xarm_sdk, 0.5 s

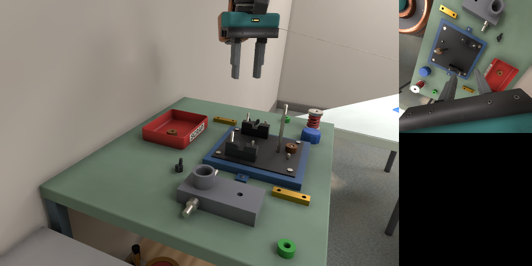R 782 58 1041, -6 5 -100, 58 82 0, 40. Camera 467 611 1190, 56 -71 -43, -77 -63 4
arm.set_servo_cartesian([782.2, 58.2, 1041.2, 179.8, -4.7, 144.8])
arm.set_gripper_position(308)

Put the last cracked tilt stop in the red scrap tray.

arm.set_servo_cartesian([685.4, 20.3, 1020.6, 180.2, -4.8, 81.6])
